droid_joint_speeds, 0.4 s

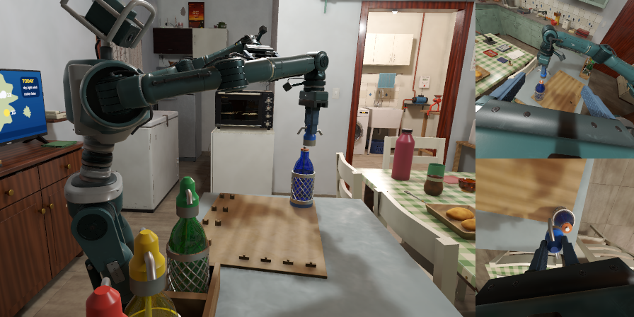R joints 102 23 -95 36 -83 99 -160, 629 -286 276, 0 0 -100, 12 99 0, 27. L joints 104 14 -73 38 -37 80 -59, 596 -9 499, -4 -93 -37, -100 4 0, 110. Torso joints 482. Base. Camera 37 -1167 421, 35 91 -23, 93 -36 2

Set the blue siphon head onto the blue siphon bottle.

[-0.04, -0.14, 0.01, -0.08, 0.00, -0.03, 0.06, 0.86, 0.00, 0.00, 0.00, 0.00, 0.00, 0.00, 0.00, 0.00, 0.000, 0.000, 0.000, 0.000]
